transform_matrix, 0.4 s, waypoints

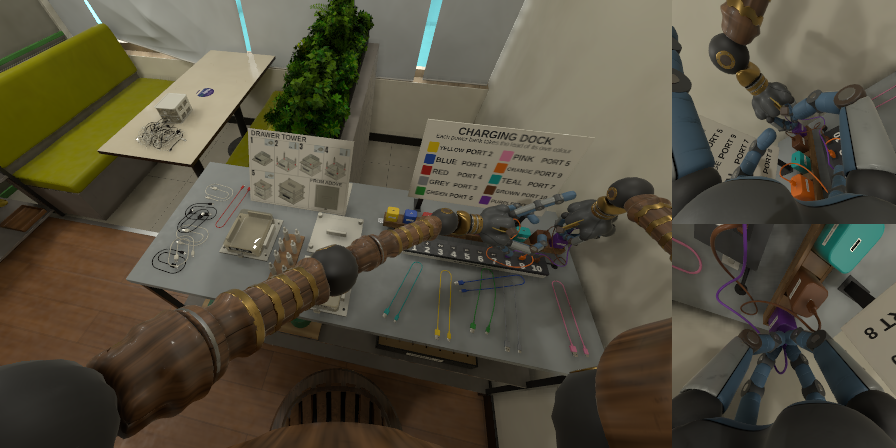R 625 -821 104, 19 -21 -96, 86 -43 27, 2, tips 0 -8 178, 10 1 179, -1 13 178, -15 -3 179. L 553 -610 239, -10 -99 0, -99 10 0, 40, tips 0 30 162, 146 0 157, 0 -30 163, -146 0 158. Base. Head 0 54. Camera 109 -8 885, 59 0 -81, 0 -100 0
right matrix: 0.465 0.865 0.190 0.625 0.879 -0.427 -0.211 -0.821 -0.101 0.265 -0.959 0.104; gripper: 0.002; thumb: 0.000 -0.008 0.178; index: 0.010 0.001 0.179; middle: -0.001 0.013 0.178; ring: -0.015 -0.003 0.179
left matrix: 0.001 -0.995 -0.102 0.553 -0.001 0.102 -0.995 -0.610 1.000 0.001 -0.001 0.239; gripper: 0.040; thumb: 0.000 0.030 0.162; index: 0.146 0.000 0.157; middle: 0.000 -0.030 0.163; ring: -0.146 0.000 0.158
base: 0.000 0.000 0.000
head: -0.002 0.942

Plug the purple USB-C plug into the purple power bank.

right matrix: 0.465 0.867 0.180 0.624 0.881 -0.435 -0.184 -0.817 -0.081 0.245 -0.966 0.101; gripper: 0.000; thumb: 0.000 0.001 0.173; index: -0.006 0.000 0.169; middle: 0.000 -0.001 0.170; ring: 0.002 0.000 0.169
left matrix: -0.002 -0.995 -0.101 0.553 0.004 0.100 -0.995 -0.610 1.000 -0.002 0.004 0.239; gripper: 0.041; thumb: 0.000 0.030 0.163; ring: -0.146 0.000 0.157
base: 0.000 0.000 -0.001
head: -0.001 0.943
